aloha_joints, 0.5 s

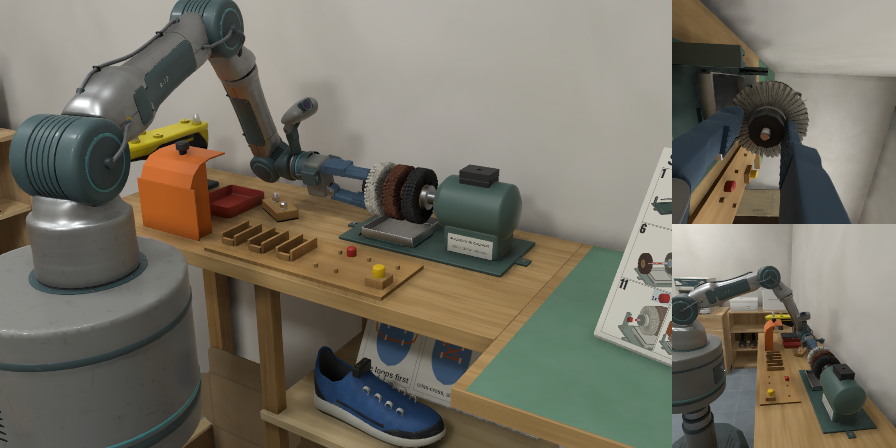R joints -18 65 86 -80 96 -104, 631 -60 107, 11 -99 0, -25 -2 97, 51. Torso joints 161. Base. Camera -480 -954 569, 70 62 -37, 65 -76 -3
[-0.314, 1.128, 1.509, -1.396, 1.671, -1.814, 0.56, 0.161, 0.000, 0.000, 0.000]

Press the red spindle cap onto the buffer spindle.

[-0.360, 1.128, 1.486, -1.347, 1.696, -1.827, 0.56, 0.161, 0.000, 0.000, 0.000]
